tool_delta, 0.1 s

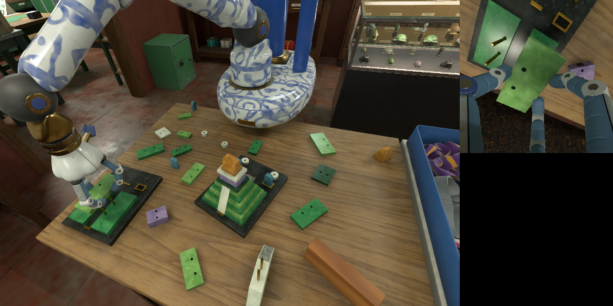R -332 403 312, -1 100 2, 93 2 -37, 48, tips 0 -44 147, 20 16 144, -21 16 144. Base. Camera 1318, -5 69 72, 100 7 0

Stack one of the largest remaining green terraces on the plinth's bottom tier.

R499501504501499500485t500518496i496487496m503490497
